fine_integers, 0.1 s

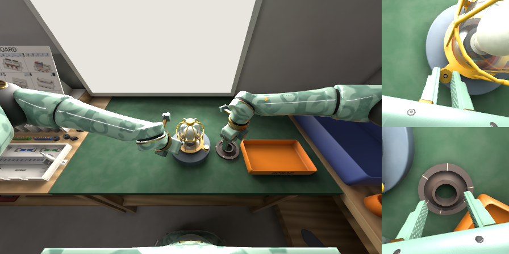R 478 -171 60, 1 -1 -100, 65 -76 1, 60. L 450 73 71, 40 -16 -90, -39 -92 -1, 19. Base. Head 0 49. Camera 161 0 527, 66 0 -75, 0 -100 0
47762,-17054,6047,29379,10751,47,6040,45000,7278,7057,29266,-6062,6690,1864,0,0,0,-12,8509

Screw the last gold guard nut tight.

47787,-17048,6028,29379,10751,37,6040,45031,7422,7011,26940,-11187,6059,0,-4,3,-1,-14,8509
